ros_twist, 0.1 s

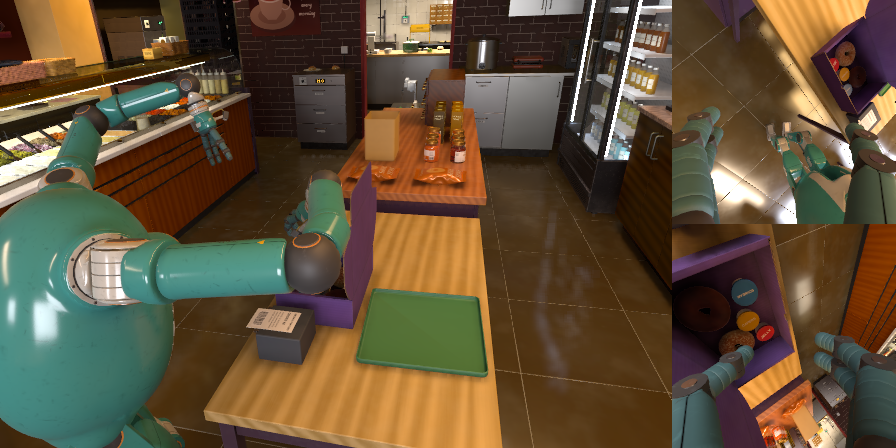R 486 -118 221, 14 59 -80, -40 77 50, 64, tips 0 -41 145, 12 40 147, -12 40 147. L 481 316 342, 15 -34 -93, -10 -94 32, 126, tips 0 75 145, 12 -74 147, -12 -74 147. Base. Camera -91 -983 751, 56 71 -43, 77 -63 -4

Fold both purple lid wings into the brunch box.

right_twist: {linear: {x: 0.000, y: 0.000, z: 0.000}, angular: {x: 0.00, y: 0.00, z: 0.00}}
right_gripper: {position: 0.064}
right_thumb: {thumb_x: 0.000, thumb_y: 0.000, thumb_z: 0.000}
right_index: {index_x: 0.000, index_y: 0.000, index_z: 0.000}
right_middle: {middle_x: 0.000, middle_y: 0.000, middle_z: 0.000}
left_twist: {linear: {x: 0.000, y: 0.000, z: 0.000}, angular: {x: 0.00, y: 0.00, z: 0.00}}
left_gripper: {position: 0.126}
left_thumb: {thumb_x: 0.000, thumb_y: 0.000, thumb_z: 0.000}
left_index: {index_x: 0.000, index_y: 0.000, index_z: 0.000}
left_middle: {middle_x: 0.000, middle_y: 0.000, middle_z: 0.000}
cmd_vel: {linear: {x: 0.002, y: 0.020}, angular: {z: -0.04}}
